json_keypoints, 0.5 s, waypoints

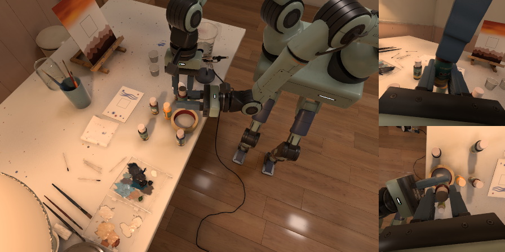R 307 -371 180, 17 3 -99, 27 -96 2, 31. L 312 -378 132, 34 -94 0, -94 -34 0, 28. Camera 708 -182 713, -47 -20 -86, -39 92 0
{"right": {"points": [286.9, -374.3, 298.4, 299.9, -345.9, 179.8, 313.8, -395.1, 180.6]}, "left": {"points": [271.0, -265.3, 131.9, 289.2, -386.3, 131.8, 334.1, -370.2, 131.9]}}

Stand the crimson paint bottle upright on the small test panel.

{"right": {"points": [260.7, -381.3, 294.8, 297.0, -346.7, 182.8, 310.7, -396.1, 183.7]}, "left": {"points": [271.0, -265.4, 131.9, 292.2, -385.2, 131.9, 331.0, -371.3, 131.9]}}
